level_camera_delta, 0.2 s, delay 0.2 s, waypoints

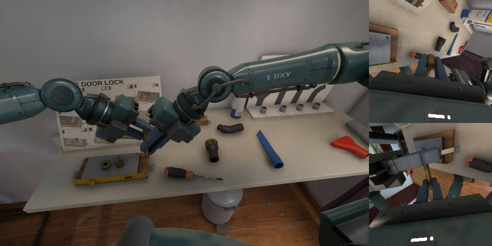R -86 292 244, -69 71 -18, 68 71 17, 11. L -93 308 303, 69 70 17, 68 -71 16, 20. Base. Head -14 41. Camera 440, 0 66 75, 100 0 0

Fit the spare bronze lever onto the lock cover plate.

R500500500501499500521 L499499500500500500480 B500500500 E502500
